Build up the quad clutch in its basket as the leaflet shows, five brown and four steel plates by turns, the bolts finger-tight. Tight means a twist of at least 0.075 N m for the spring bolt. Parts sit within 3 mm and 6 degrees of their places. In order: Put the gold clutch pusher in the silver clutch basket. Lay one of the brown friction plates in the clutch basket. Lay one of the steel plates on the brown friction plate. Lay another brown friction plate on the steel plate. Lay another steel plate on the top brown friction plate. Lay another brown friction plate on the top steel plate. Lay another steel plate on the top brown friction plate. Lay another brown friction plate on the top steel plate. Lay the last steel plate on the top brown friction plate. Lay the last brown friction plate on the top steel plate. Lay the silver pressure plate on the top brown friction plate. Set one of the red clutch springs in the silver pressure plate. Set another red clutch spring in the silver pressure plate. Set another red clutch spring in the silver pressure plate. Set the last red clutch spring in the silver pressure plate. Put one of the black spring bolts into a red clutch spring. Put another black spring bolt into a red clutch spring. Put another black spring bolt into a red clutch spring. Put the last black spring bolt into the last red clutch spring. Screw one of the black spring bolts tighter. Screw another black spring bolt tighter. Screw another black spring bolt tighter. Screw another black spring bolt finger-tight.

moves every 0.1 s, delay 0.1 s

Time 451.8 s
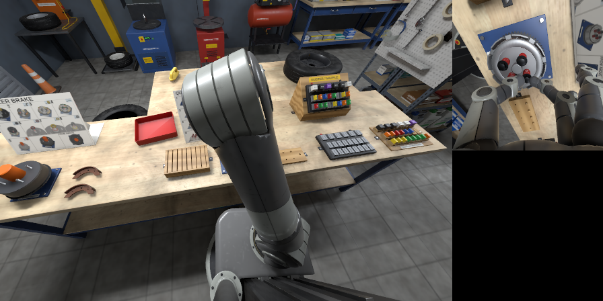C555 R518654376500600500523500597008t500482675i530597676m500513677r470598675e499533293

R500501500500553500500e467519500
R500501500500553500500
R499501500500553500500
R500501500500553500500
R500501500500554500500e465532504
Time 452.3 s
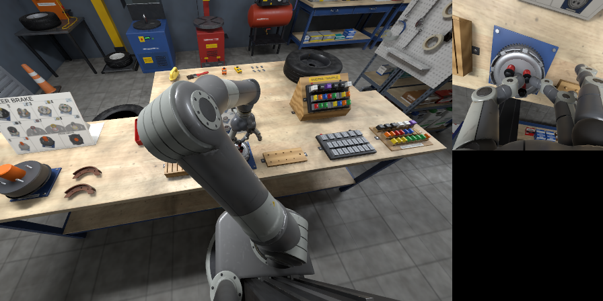C555 R519654376500600500595500531008t500482675i530597676m500513677r470598675e482544293

R500501500500554500500
R500501501500553500500
R500501501500553501500
R500501500500553501500
R500501500500552500500
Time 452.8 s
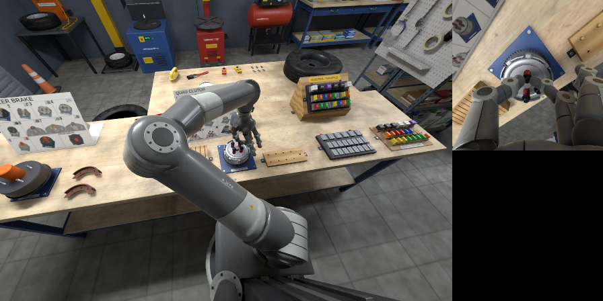C555 R519653376500600500575500434008t500483675i530597676m500514678r470598675e465562295

R500501500500543500500
R500501500500531500500t500506498m500489496r500499500
R500501500499517501500t500502499m500496498e494516506
Rt500499500m500501500r500501500
R501501500500501500500t500498500m500502500r500501500
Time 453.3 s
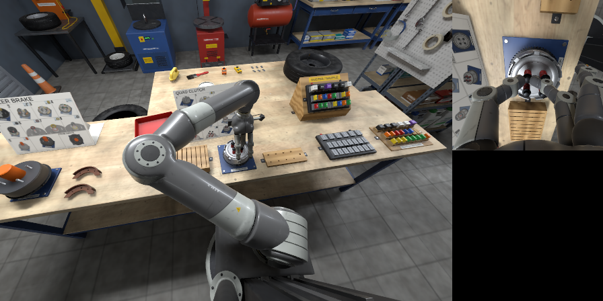C555 R518653375500600500515500401008t500483675i530597676m500514678r470597676e457577298

R501501500500500500500t500497500m500502500
hold
hold
Rt500501500
Rt500501500m500502500
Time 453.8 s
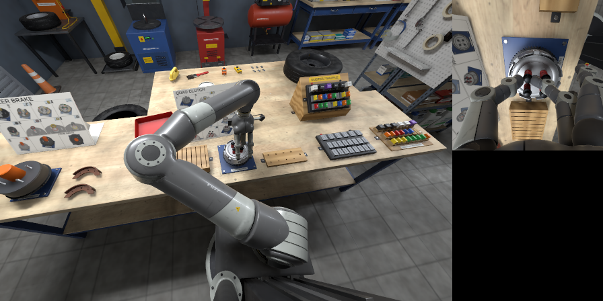C555 R518654376500600500515500401013t500480675i530597676m500516678r470598675e457578299

R501495500
R500488500500499500500
R500486499500489500500t500499500i500507497m500502500r500506497
R499489498500476500500t500498501i500516491r500514491
R498494496500461500500i500515491r500519487
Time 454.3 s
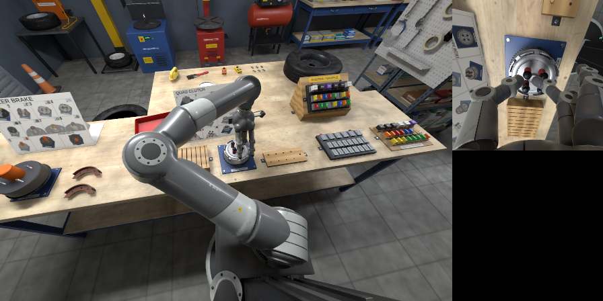C555 R518649375500600500532500405015t500480675i530605672m500519678r470604672e459571296

R497498495500450500500t500498501i500510493r500518487
R496499494500445500500i500512490r500513490
R495499493500444500500i500510492
R494500491500443500500i500510491r500504497
R494500491500443500500i500508493
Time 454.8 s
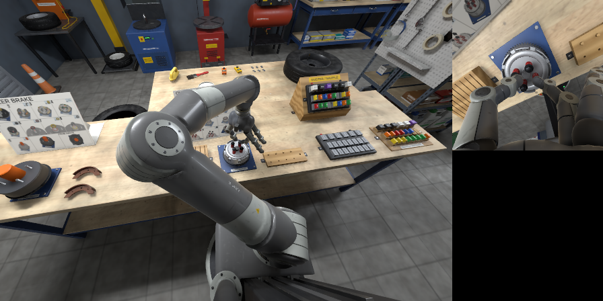C555 R516648371500600500598500480017t500479676i530620662m500519678r470624658e474549288

R494499492500444500500r500501499
R494499491500445500500
R493500491500444500500i500504496
R494500492500444500500r500503497
R495500494500444500500e537480495
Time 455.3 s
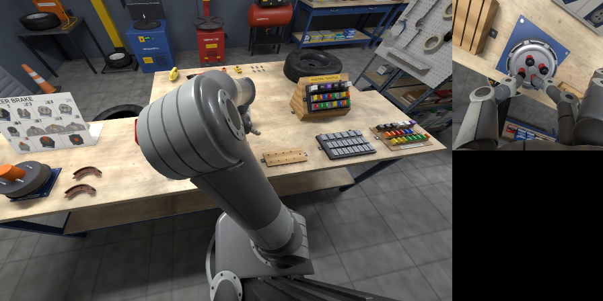C555 R512648367500600500563500578017t500479676i530622660m500519678r470621660e496532282

R495500494500444500500i500504496e534484497
R496499495500444500500e532487499
R498499498500444500500e528491501
R499500499500445500500r500504496
R499500499500446500500
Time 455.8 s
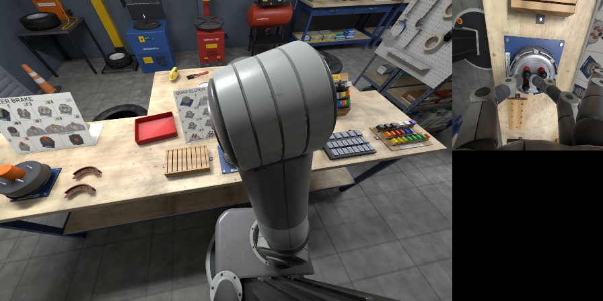C555 R510648365500600500461500592017t500479676i530621660m500519678r470622660e513525282

R500500500500447500500
R500500500500449500500r500503497e509498502
R500500500500449500500
R500500499500449500500
R501500499500450500500
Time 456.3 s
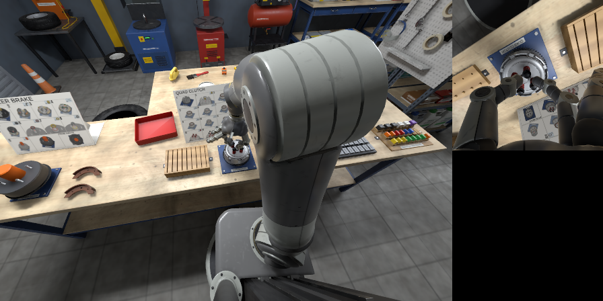C555 R510648365500600500401500516017t500479676i530621660m500519678r470621660e520524283

R500500499500450500500r500503497
R499500500500453500500
R500500500500461500500e501499500
R501500500500471500500r500503497
R500500500500485500500
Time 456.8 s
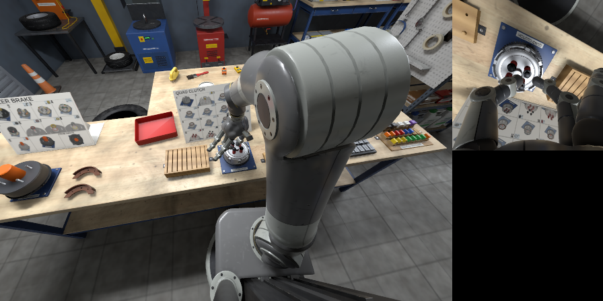C555 R510648364500600500417500444017t500479676i530621660m500519678r470620661e522524283

Rr500503497
Rr500503497
Rr500503497
R500501499500500500500r500503497
R500507499500498499500r500503497
R500513500500496499500r500504496
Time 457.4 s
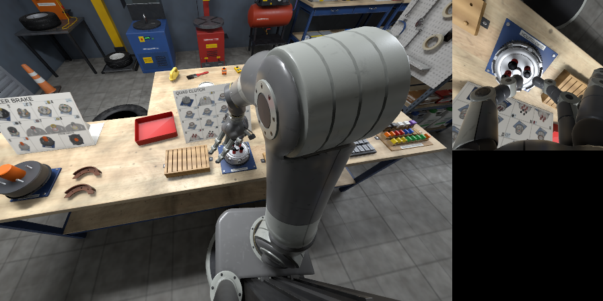C555 R510648364500600500422500437017t500479676i530621660m500519678r470617664e522524284

R500513501
R501508500t500505500i500503497m500496500r500509492
R501503500
R500501500t500505500
Rt500499500m500496500
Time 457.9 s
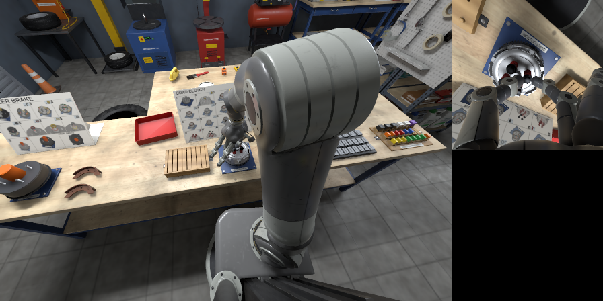C555 R511654364501600500424500435012t500481676i530621660m500517678r470618663e519525286

Rt500502499m500498499
Rt500506498i500502499m500493497r500503498
R500500500t500510496i500497502m500488495r500498502
Rt500510496i500493505m500488495r500494505
R500500500500502500500t500510496i500492506m500488495r500491507
R500500500500512500500i500492506r500492506
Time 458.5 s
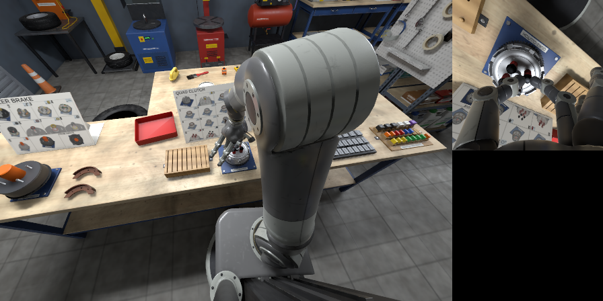C555 R511654364501600500423500436008t500483676i530615665m500514677r470615665e519525286

R500500500500524500500i500492505r500494504
R499500500500537500500i500492505r500496503
R499500500501546500500i500492505r500496503e490502497
R500500500501551500500i500492505r500496502
R499500501500552500500i500493504r500499501
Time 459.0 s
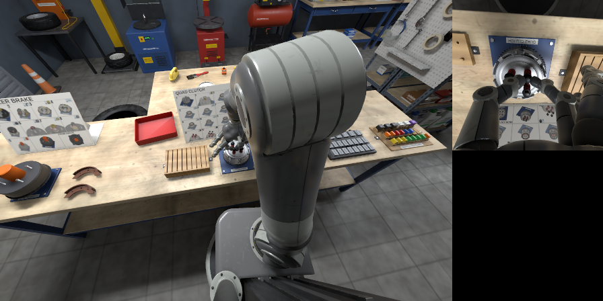C555 R511654365501600500400500503008t500483676i530603673m500514677r470607671e516525285

R500500501500552500500e486503499
R500500501500553500500r500497501
R500500501500553500500i500498501r500498501e482505497
R500500501500553500500r500498501
R500500501501552500500r500496502e476508496
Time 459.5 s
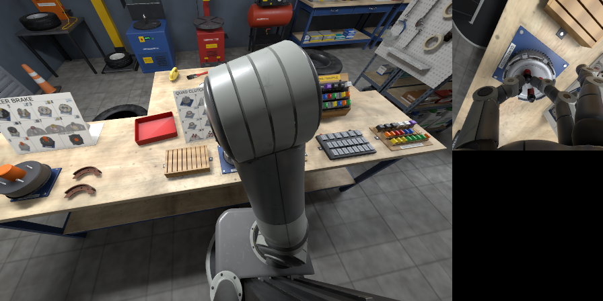C555 R511654365500600500441500581008t500483676i530598675m500514677r470605672e509527285

R500500501501552500500
R500500501500553500500
R501500501500553500500i500499500r500497502e466516497
R501500501500552500500
R501500500500552500500
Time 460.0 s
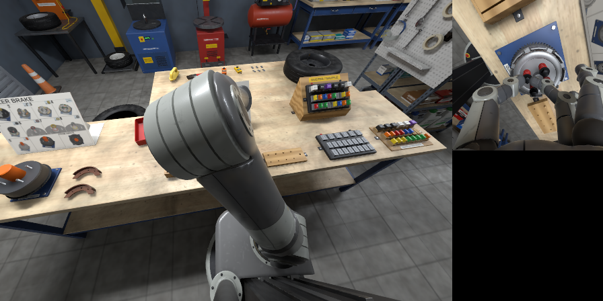C555 R511654365500600500547500588008t500483676i530597676m500514677r470600675e490535282

R501500500500552500500i500498501r500500499e460526498
R501500500500552500500
R501500500500553500500r500500499
R501500500500553500500r500496502
R501500500500552499500
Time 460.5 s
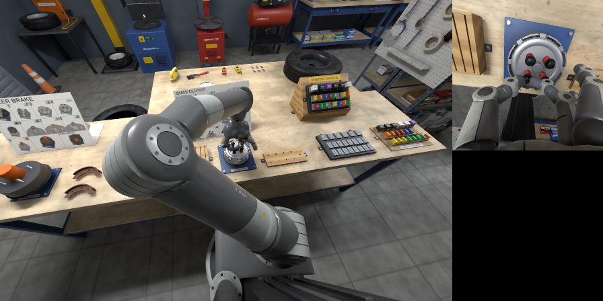C555 R511654364500600500599500517008t500483676i530595677m500514677r470599674e473547281

R501500500500552500500
R501500500500553500500
R501501500500553500500
R500501499500552500500
R500500499500550500500
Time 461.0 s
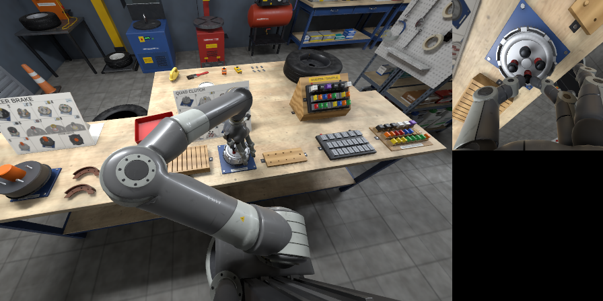C555 R511654364501600500558500419008t500483675i530595677m500514677r470595677e454572284

R501501500500541500500
R500501500500530500500t500507497m500491497
R501500500500516500500t500502499m500497499
Rt500499500m500501500
Rt500498500m500502500
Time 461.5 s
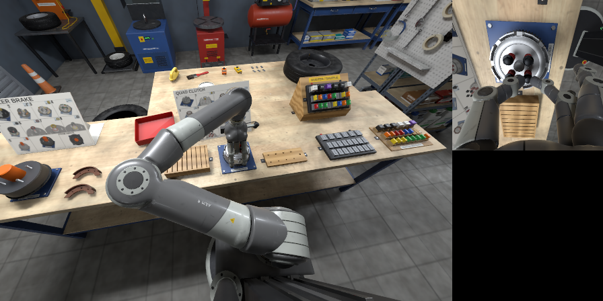C555 R511654364501600500514500401009t500483676i530595677m500515677r470595677e450583286

Rt500497500m500502500
Rt500498500
R500499499
R500494500
R500488500500498501500t500499500
R500487501500488501500t500498500i500509496r500509496
R501490502500475500500i500517491m500501500r500517491
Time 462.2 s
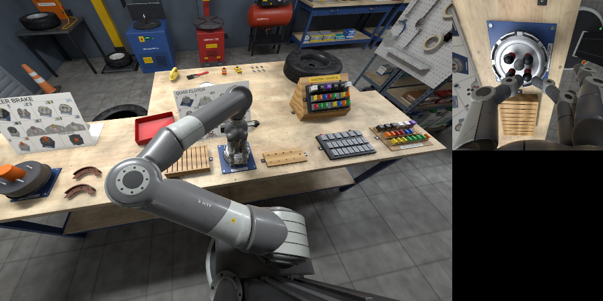C555 R511651364500600500519500402014t500480676i530595676m500517677r470595676e452578285

R500494503500460500500i500517490r500517490
R499498504500449500500i500513491m500502500r500513491e520463494
R500500505500445500500i500511491r500511492
R499500507500444499500i500511491r500511491
R499499508500443500500i500509493r500508493
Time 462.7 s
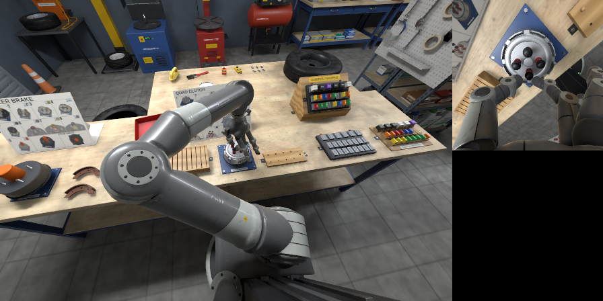C555 R511649366500600500581500442017t500479676i530616664m500519677r470616664e461562283

R499499508500443500500
R499499508501444500500r500505496
R499500508501444500500
R499500507500444500500r500504497e535475504
R499499507500444500500r500501499e534479505
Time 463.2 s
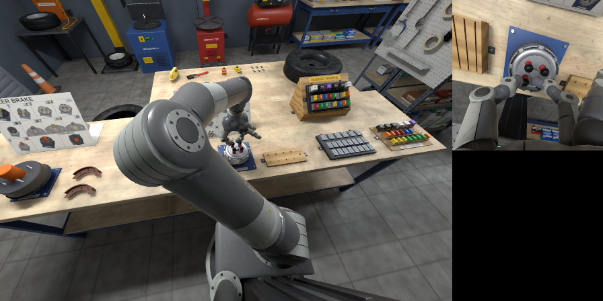C555 R510649371500600500583500556018t500478676i530625657m500520677r470624657e485539285

R498499506501444500500e534480505
R499500504501444500500e533482505
R499500503500444500500e530486506
R499499503500444500500r500502498
R499499501500444500500
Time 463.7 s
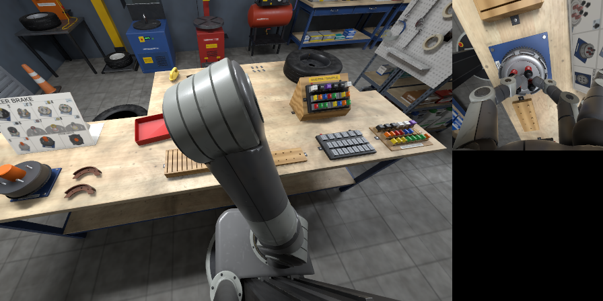C555 R509649374500600500500500600018t500478676i530625657m500520677r470623659e499532288

R500500500500444500500e521493502
R500500500500445500500r500503497
R500500499500447500500
R500499499500448500500
R501500499500448500500e510497501
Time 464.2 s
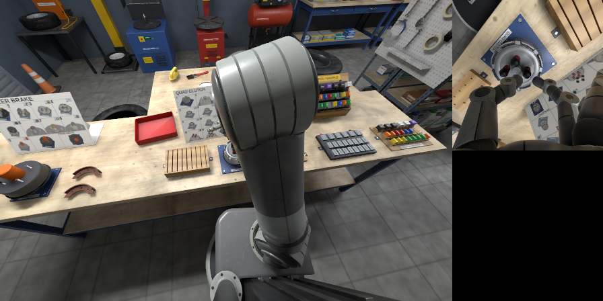C555 R509648374500600500408500539018t500478676i530625657m500520677r470622659e513527290

R500500500500449500500
R500500500500449500500
R501500500500454500500
R500500499500464500500
R499500500500477500500
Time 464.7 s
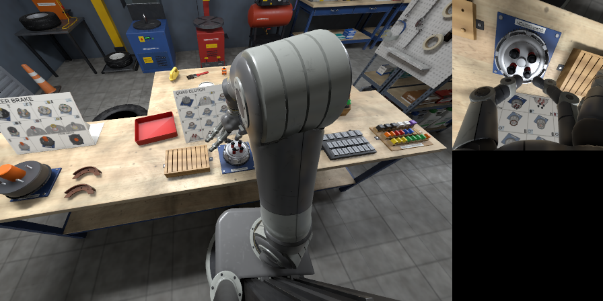C555 R509648374500600500414500449018t500478676i530625657m500520677r470622659e518526291

R500500500500490500500
hold
hold
hold
R500507501500497500500
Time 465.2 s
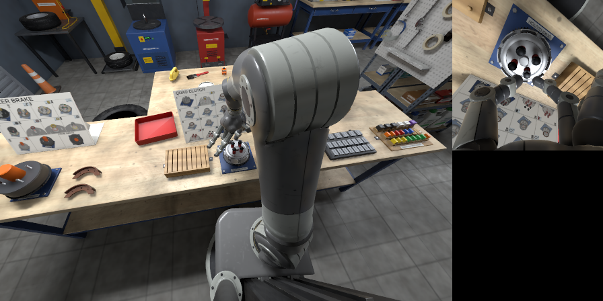C555 R509648374500600500422500437018t500478676i530625657m500520677r470622659e519526291

R500514501500494500500
R500514501
R500509500t500503500m500497500r500502498
R500504500501499500500t500504500
Rt500504500m500497500
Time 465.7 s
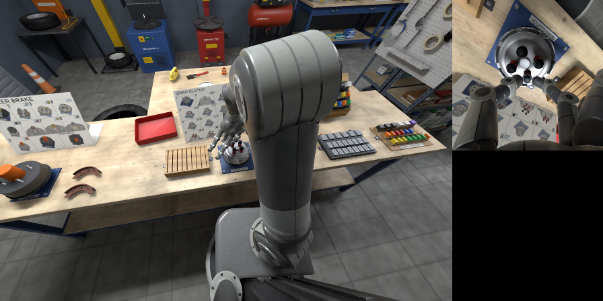C555 R509654374500600500426500433014t500480676i530625657m500518677r470622660e517527294

R500500500500500500500t500504500m500496500r500503497
Rt500499500
Rt500501500m500501500
Rt500504498i500499501m500496498r500503498
R501500499t500508497i500495504m500491496r500499501
R500500499500502500500t500510496i500491507m500487495r500494505e496500499
R500500500500511500500i500492506r500492506
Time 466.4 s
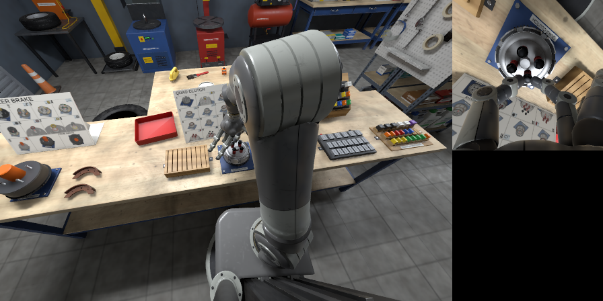C555 R509654374500600500426500433009t500482675i530623659m500515677r470622660e517527293

R500500500500523500500i500492506r500491507
R500500500500537500500i500492505r500493505
R500500500500548500500i500492505r500492505
R500500500500552500500i500492505e485504497
R500500500500553500500i500492505r500494504
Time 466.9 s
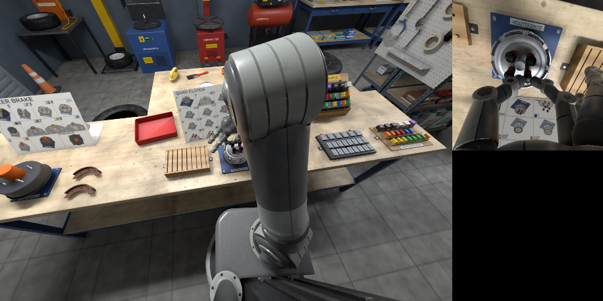C555 R509654374500600500402500480008t500483675i530609668m500514677r470610669e513528293

R500500500500553500500i500492505r500494504
R500500501500553500500i500491504r500495503e483505497
R500500501500553500500i500494503r500499500
R500500501500553500500i500495502e478508496
R500500501500552500500r500499500
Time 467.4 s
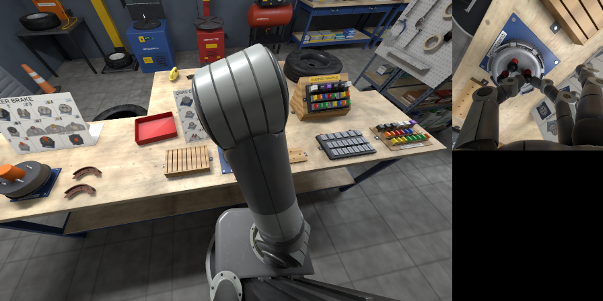C555 R509654374500600500432500574008t500483675i530597675m500514677r470601674e504531292

R500500501500552500500r500496502
R500500501501553500500e470513496
R500500501501553500500r500496502
R500500500500552500500
R500500501500552500500e466524499
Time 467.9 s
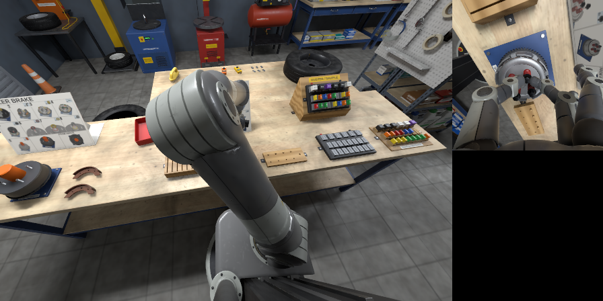C555 R509654374500600500537499593008t500483675i530595676m500514677r470598675e486540289

R500500501500553500500r500498501
R500500500500553500500
R501501500500553500500
R501501500500553500500e468535503
R501501500500553500500
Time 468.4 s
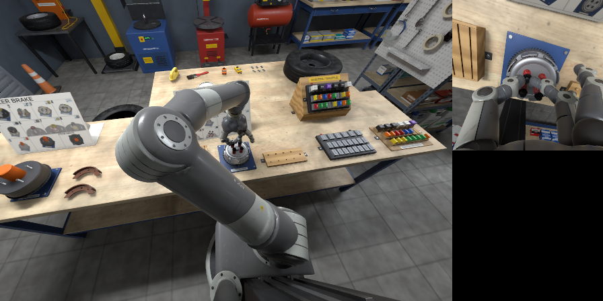C555 R509654374501600500599499517008t500483675i530595676m500514677r470596676e467556289

R501501500500553500500
R501501500500552500500
R501501500500552500500
R501501500500553501500e481541509
R501501500500551501500
